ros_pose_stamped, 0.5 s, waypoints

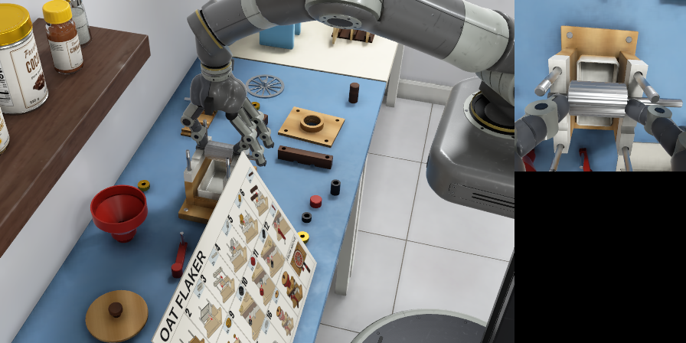R 598 54 137, -1 -1 -100, -99 -12 1, 56, tips 0 -43 176, 30 95 177, 0 36 178, -30 95 176. Base. Camera 89 1090 1098, 28 -68 -67, -93 -38 -1
pose: {position: {x: 0.5977, y: 0.0542, z: 0.1367}, orientation: {x: 0.747, y: -0.665, z: -0.002, w: 0.006}}
gripper: {position: 0.0557}
thumb: {thumb_x: 0.0000, thumb_y: -0.0435, thumb_z: 0.1756}
index: {index_x: 0.0303, index_y: 0.0951, index_z: 0.1766}
middle: {middle_x: 0.0000, middle_y: 0.0355, middle_z: 0.1778}
ring: {ring_x: -0.0303, ring_y: 0.0945, ring_z: 0.1759}
base: {forward: 0.0000, left: 0.0000, turn_left: 0.000}

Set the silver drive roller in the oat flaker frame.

pose: {position: {x: 0.5973, y: 0.0545, z: 0.1376}, orientation: {x: 0.747, y: -0.665, z: -0.002, w: 0.006}}
gripper: {position: 0.0658}
thumb: {thumb_x: 0.0000, thumb_y: -0.0492, thumb_z: 0.1756}
index: {index_x: 0.0303, index_y: 0.0953, index_z: 0.1762}
middle: {middle_x: 0.0000, middle_y: 0.0409, middle_z: 0.1780}
ring: {ring_x: -0.0303, ring_y: 0.0946, ring_z: 0.1758}
